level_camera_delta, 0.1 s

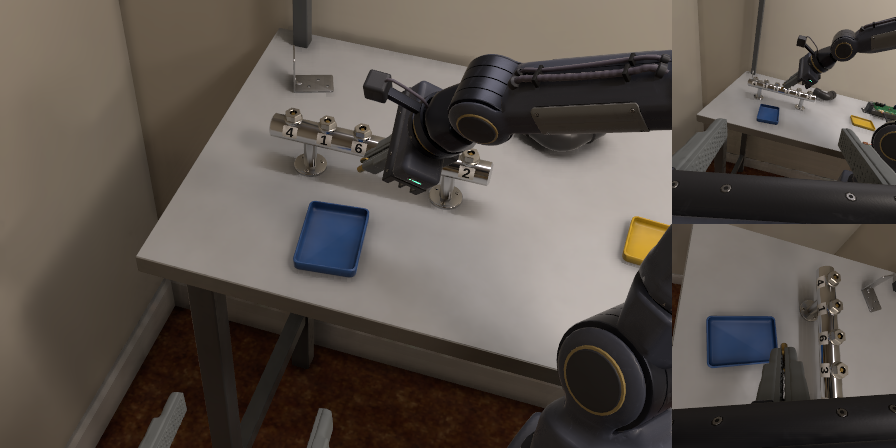R 59 759 809, -46 78 43, 21 -38 90, 2. L -59 639 384, 22 18 96, 97 -13 -19, 110. Camera 894, 1 73 68, 100 -2 0

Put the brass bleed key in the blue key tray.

R491508495501503507498
